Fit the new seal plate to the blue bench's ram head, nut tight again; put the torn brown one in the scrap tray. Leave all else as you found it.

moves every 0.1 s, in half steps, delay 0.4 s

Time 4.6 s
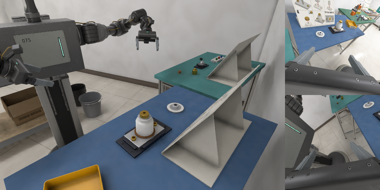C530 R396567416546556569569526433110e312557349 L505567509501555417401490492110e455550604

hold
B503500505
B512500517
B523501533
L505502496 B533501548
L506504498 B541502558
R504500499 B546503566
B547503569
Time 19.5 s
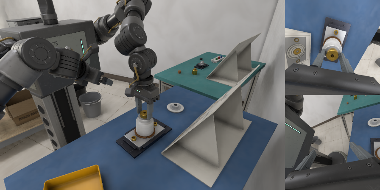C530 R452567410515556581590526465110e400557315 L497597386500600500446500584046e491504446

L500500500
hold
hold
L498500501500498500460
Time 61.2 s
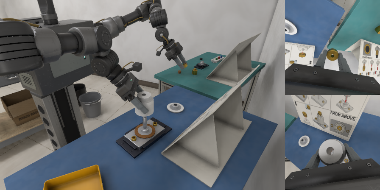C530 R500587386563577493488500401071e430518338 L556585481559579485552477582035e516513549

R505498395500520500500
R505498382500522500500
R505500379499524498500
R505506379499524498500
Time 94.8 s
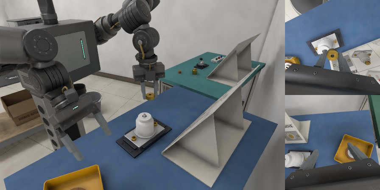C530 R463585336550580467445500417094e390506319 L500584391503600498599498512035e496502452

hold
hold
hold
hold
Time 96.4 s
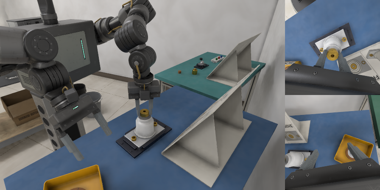C530 R464585336550580466445500417094e390506319 L497596386500600500600500507035e496510446

L500502500500620500500
L500502500500622500500
L500502500500620500500
L500502500500620500500e490490497
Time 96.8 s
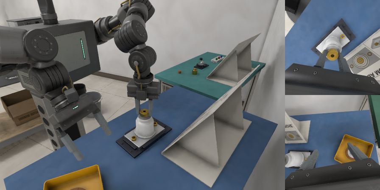C530 R463585336550580466445500417094e390506319 L497596386500600500591500459035e494507447

L500502500502618499500e496498498
L500502500500620500500e502504499
L500502500500620500500e502504499
L500502500500620500500e502504499
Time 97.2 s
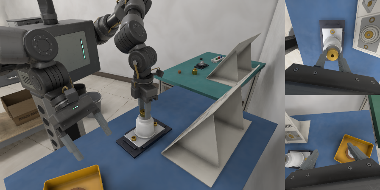C530 R463585336550580466445500417094e390506319 L497596386500600500531500405035e491503446

L500502500500622500500e502504499
L500502500500620500500e499502498
L500502500500620500500e499500498
L500502500500620500500e499500498
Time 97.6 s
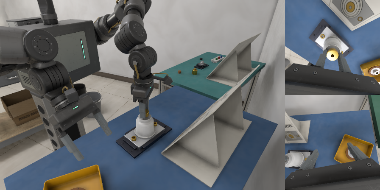C530 R463585336550580466445500417094e390506319 L497596386500600500451500413035e491503446

L500502500500620500500e502502499
L500502500499620498500e499500498
L500502500499622498500e499500498
L500502500500622500500e499502498
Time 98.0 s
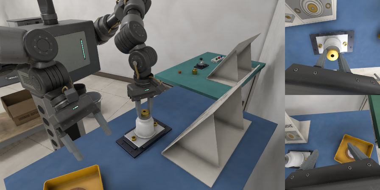C530 R464585336550580466445500417094e390506319 L497596386500600500403500477035e491503446

L500502500500620500500e502502499
L499502498500620500500e499500498
L499502498500620500500e499500498
L499502498500620500500
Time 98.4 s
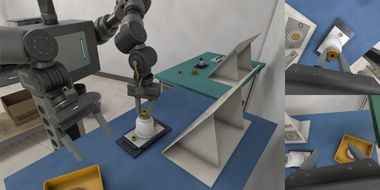C530 R463585336550580467445500417094e390506319 L497596386500600500417500556035e491503446

L499502498500612500500
L500502500500574500500
L500502500500534500500
hold
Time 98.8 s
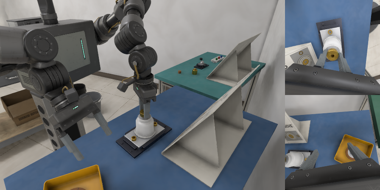C530 R464585336550580466445500417094e390506319 L497596386500600500485500599035e490502446

hold
hold
L500502500500498500511
hold
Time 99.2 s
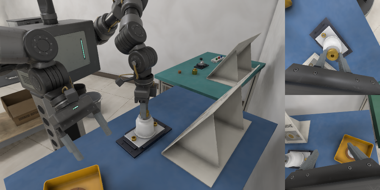C530 R464585336550580467445500417094e390506319 L497596386500600500519500598035e488500446

hold
hold
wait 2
L500500500500474500500
L500500500500430500500
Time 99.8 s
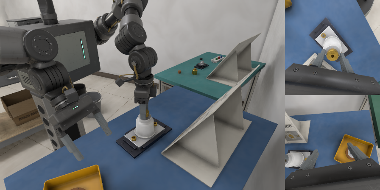C530 R464585336550580467445500417094e390506319 L497597386500600500518500598046e488500446

L500500500500396500500
R500500500 L500498500500382500500
L501500502500378500500
L498500501500378500500
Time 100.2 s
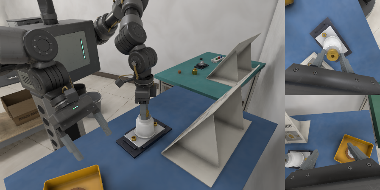C530 R463585336550580466445500417094e390506319 L497597386500600500498500600046e489501446

L500500500499380498500
L500498500500380500500
L500500500500380500500
L500500500500380500500e503512498
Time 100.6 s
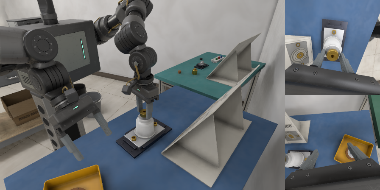C530 R463585336550580467445500417094e390506319 L497596386499600500425500566046e494507446

L500500500500378500500e498500497
L500498503500378500500e499498498
L498500501500380500500e500500500
L500500500500380500500e499500498
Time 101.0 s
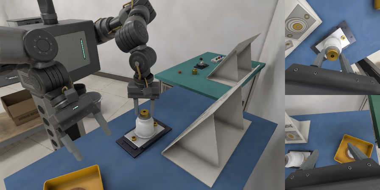C530 R464585336550580467445500417094e390506319 L497596386500600500400500490046e496511447

L500500500500380500500e499500498
L500500500500380500500e500500500
L500500503500378500500e500500500
L501500502500378500500e497496500
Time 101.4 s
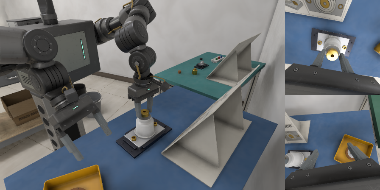C530 R463585336550580466445500417094e390506319 L497596386500600500440500420046e496511446

L500500500500378500500e500502500
L500498500500380500500e500502500
L498498501500380500500e500500500
L501500502500380500500e500500500
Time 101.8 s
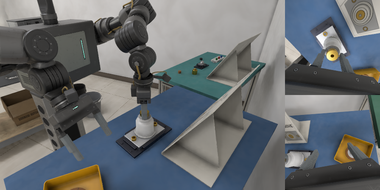C530 R463585336550580467445500417094e390506319 L497596386500600500520500402046e496511447

L500500500500380500500e500500500
L500500500498378501500e500498500
L500500500500380500500e498496501
L500500500500378500500e500502500
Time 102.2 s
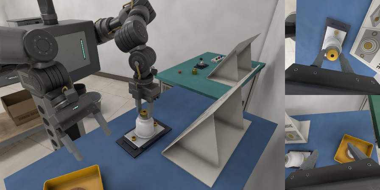C530 R463585336550580467445500417094e390506319 L497596386500600500586500448046e496511446

L498498501500380500500
L498500501498378501500e506508501
L500500500498404501500
L501500502500450500500
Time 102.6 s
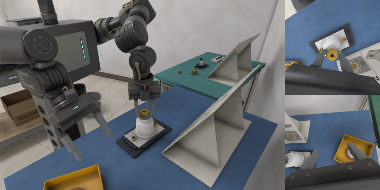C530 R463585336550580467445500417094e390506319 L497596386500600500596499529046e496511446

L501498502500484500500
hold
hold
L500500500500500500460
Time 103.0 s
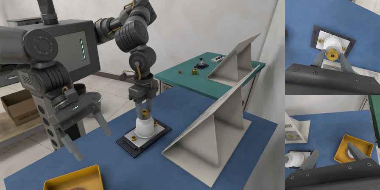C530 R464585336550580467445500417094e390506319 L497596386500600500560500580046e497513447

L500500500500500500460
L500500500500500500460
L500500500500500500490
L500500500500508500490
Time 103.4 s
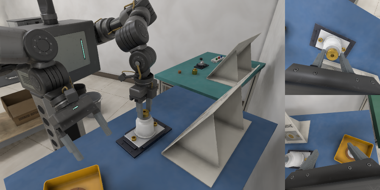C530 R463585336550580467445500417094e390506319 L497596386500600500559500581045e497513447

L500500500500546500490
L500500500500590500500e487476500
L500500500500616500500
L500500500500620500500
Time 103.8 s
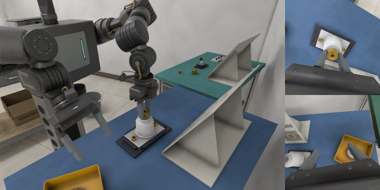C530 R463585336550580466445500417094e390506319 L497596386500600500560500580035e497513447

L500500500500620500500
L500500500500620500500e480470498
L500500500500620500500
L500500500500620500500e486482498
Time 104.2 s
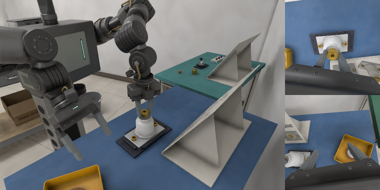C530 R463585336550580467445500417094e390506319 L497596386500600500598500522035e494508447

L500500500500622500500e494494499
L501500502500622500500e500500500
L501500502500620500500e503504500
L500500500500622500500e502502499
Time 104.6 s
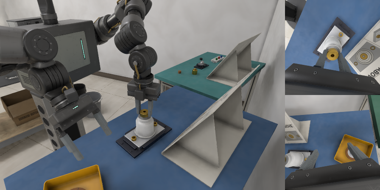C530 R463585336550580466445500417094e390506319 L497596386500600500583500444035e491503446

L502500499500622500500e500500500
L502500499500620500500e500500500
L502500499500620500500e500502500
L502500499500620500500e498498501
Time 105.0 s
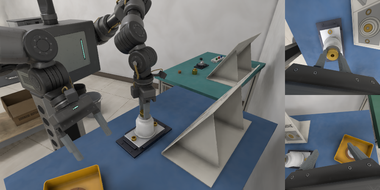C530 R463585336550580467445500417094e390506319 L497596386500600500513500401035e491503446

L502500499500622500500e498498501
L502500499500622500500e498498501
L502500499500622500500e500500500
L502500499500622500500e498498501
